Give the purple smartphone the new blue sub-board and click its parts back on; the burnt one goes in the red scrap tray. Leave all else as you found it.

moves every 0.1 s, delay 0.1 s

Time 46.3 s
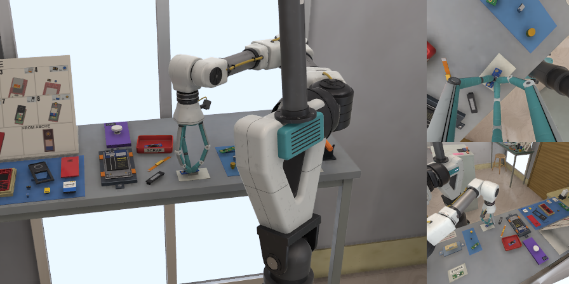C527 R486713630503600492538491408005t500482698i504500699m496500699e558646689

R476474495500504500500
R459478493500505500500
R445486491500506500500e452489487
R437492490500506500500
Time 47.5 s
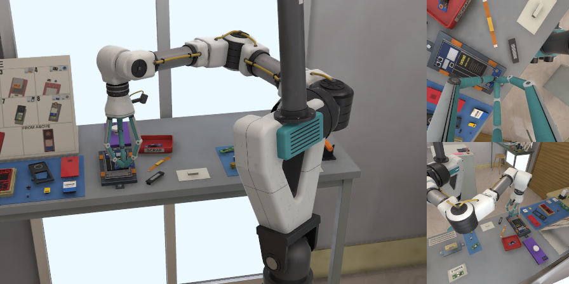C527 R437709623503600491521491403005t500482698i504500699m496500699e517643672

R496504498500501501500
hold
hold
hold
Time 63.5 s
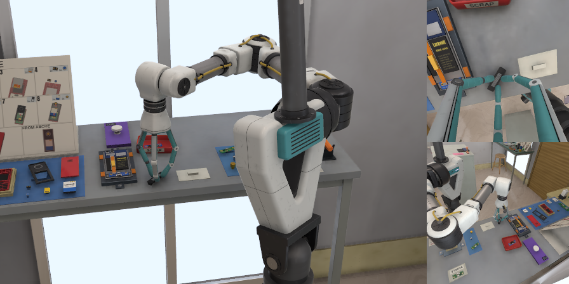C527 R463716625500600500585500447017t500483700i512508700m488508700e535647682

Rm506495499
Rm507495499
Rm507494499
Rm507494499
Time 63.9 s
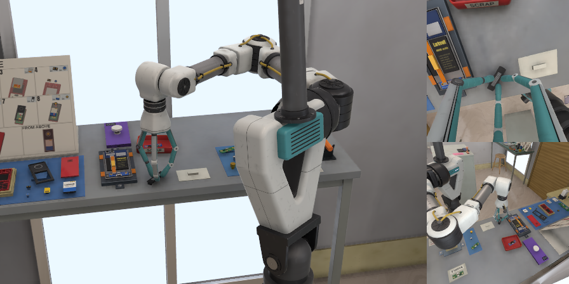C527 R463716625500600499585500447015t500483700i513507700m491507701e535647682

Rt500505498i495497498m507495496
Rt500510497i488493496m512492494
Rt500515495i483490493m517488491
Rt500515495i486491494
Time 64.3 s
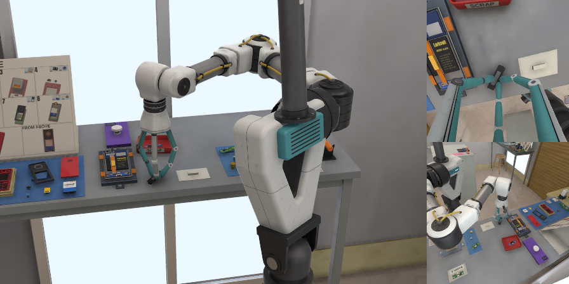C527 R463716625499600499585500447007t500485699i507505698m497506699e535647682

hold
hold
R500499499
R500498499
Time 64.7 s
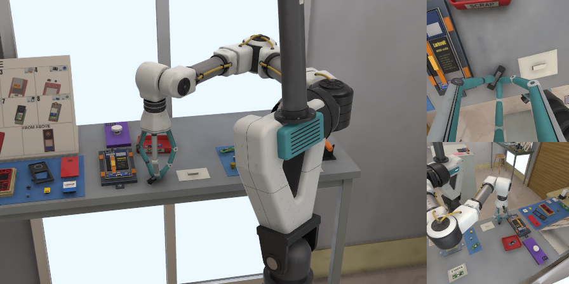C527 R463716625500600500585500447006t500485699i507505698m498505699e535647682

R500496499
R500493498
R500489498501501500500
R498483498501507500500
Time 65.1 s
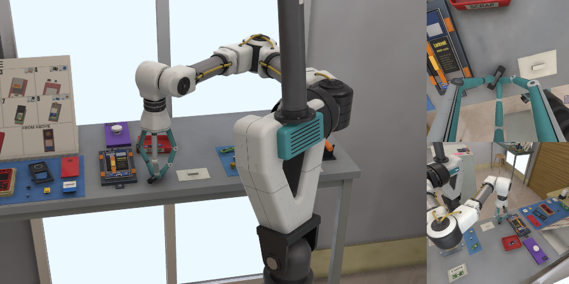C527 R463715625500600499585500447006t500485699i506505698m498505699e535646682

R495477498500513499500
R489475498500518499500
R483477498500520500500
R477482497500521500500
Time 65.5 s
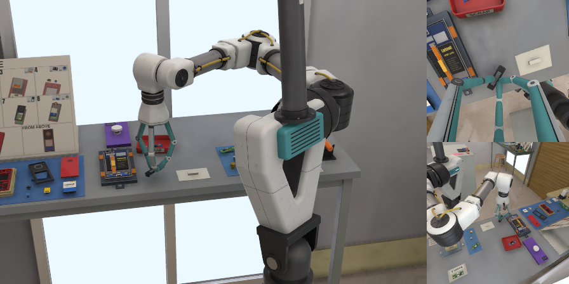C527 R461708625500600500576500435006t500485699i506505698m498505699e532642681

R473487497500521500500
R471492497500522500500
R470496497501522500500
R470498497501522500500
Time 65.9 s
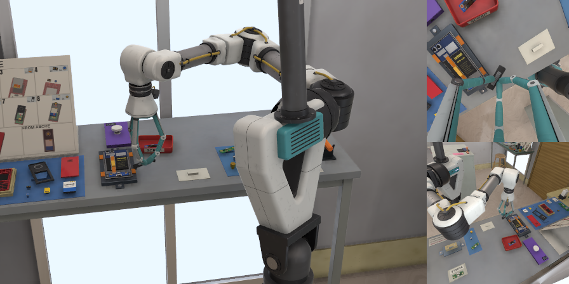C527 R451704624500600500555500416006t500485699i506505698m498505699e525639677

R470500497500521501500
R470502497500521501500e480498487
R471506497500521501500
R476511497501518500500
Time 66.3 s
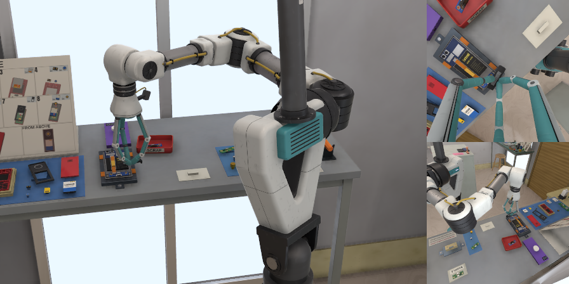C527 R442705624500600500535500406006t500485699i506505698m498505699e518639672

R483515497500514500500
R491512498
R496506499500504501500
hold
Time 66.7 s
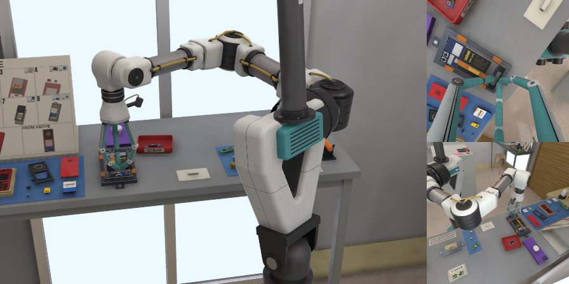C527 R436709623500600500521500402006t500485699i506505698m498505699e515641670

hold
hold
R498502500500501500500
R497505500
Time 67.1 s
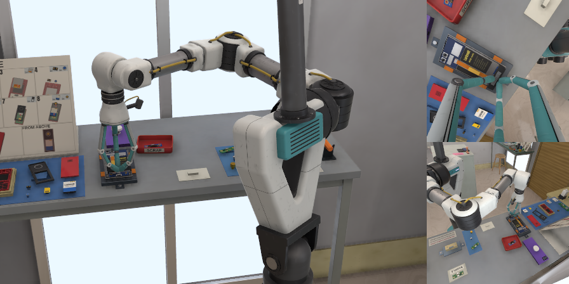C527 R436710623500600500520500402006t500485699i506505698m498505699e515641670

R497506500
R498506499
R500505499
R500506498
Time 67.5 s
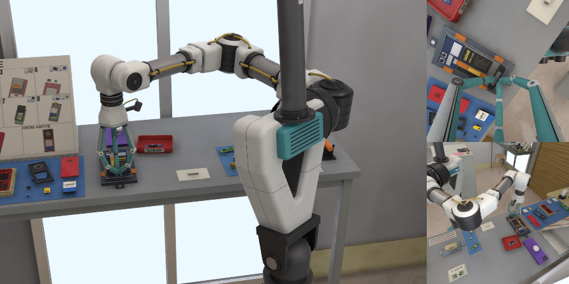C527 R435712624500600500519500402006t500485699i506505698m498505699e514642670

R500506499
R500508498
R500510499
R500510499
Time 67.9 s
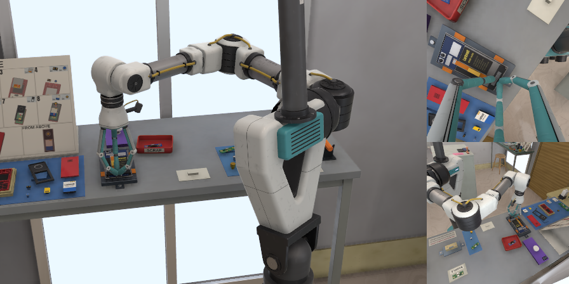C527 R435712624499600500519500402007t500486698i506506698m498506699e514643670

R500506499500500499500
R500501498
R500499498
R500498498
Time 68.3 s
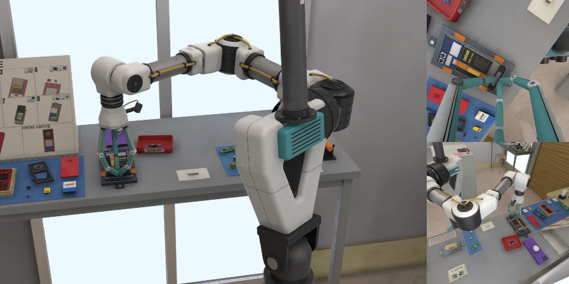C527 R435712624500600500519500402007t500486698i506506698m498506699e514643670

hold
hold
hold
hold
hold
